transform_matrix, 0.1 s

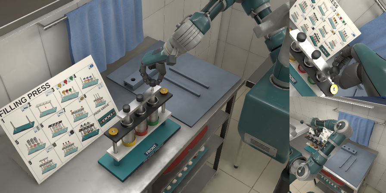R 432 127 291, 0 0 -100, 95 33 1, 16, tips 15 30 124, 24 61 126, 6 62 125, -10 43 56, -22 41 51. Base. Camera -121 808 1036, 48 -55 -68, -76 -65 -1
matrix: -0.327 0.945 0.004 0.432 0.945 0.327 0.004 0.127 0.002 0.005 -1.000 0.291; gripper: 0.016; thumb: 0.015 0.030 0.124; index: 0.024 0.061 0.126; middle: 0.006 0.062 0.125; ring: -0.010 0.043 0.056; little: -0.022 0.041 0.051
base: 0.000 0.000 0.000

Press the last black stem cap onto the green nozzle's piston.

matrix: -0.327 0.945 0.004 0.433 0.945 0.327 0.003 0.126 0.002 0.005 -1.000 0.289; gripper: 0.002; thumb: 0.017 0.052 0.116; index: 0.022 0.049 0.121; middle: 0.006 0.052 0.121; little: -0.021 0.041 0.051
